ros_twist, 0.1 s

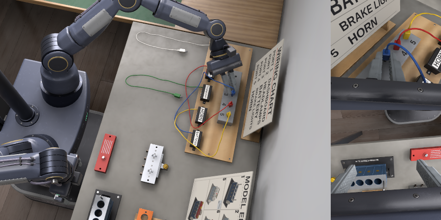R 272 -238 172, 0 0 -100, 0 100 0, 110. L 696 227 74, 47 -67 -57, -82 -57 0, 12. Base. Camera 604 -426 1420, -8 36 -93, 97 23 0

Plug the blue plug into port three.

right_twist: {linear: {x: 0.000, y: 0.000, z: 0.000}, angular: {x: 0.00, y: 0.00, z: 0.00}}
right_gripper: {position: 0.110}
left_twist: {linear: {x: 0.003, y: 0.000, z: -0.041}, angular: {x: 0.00, y: 0.00, z: 0.00}}
left_gripper: {position: 0.000}
cmd_vel: {linear: {x: 0.000, y: 0.000}, angular: {z: 0.00}}
